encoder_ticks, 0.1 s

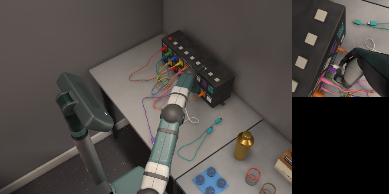R joints -39 66 48 42 147, 674 501 125, 41 75 -52, -1 -57 -82, 1, tips 18 34 106, 19 56 109, 6 44 66. Torso joints 697. Base. Camera -132 -382 1497, 30 54 -78, 83 -55 -6
1607,2798,2594,2527,3720,1,18,34,106,19,56,109,6,44,66,697,0,0,2048

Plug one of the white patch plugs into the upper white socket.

1609,2804,2585,2522,3723,0,18,36,105,20,51,107,6,44,66,697,0,0,2048
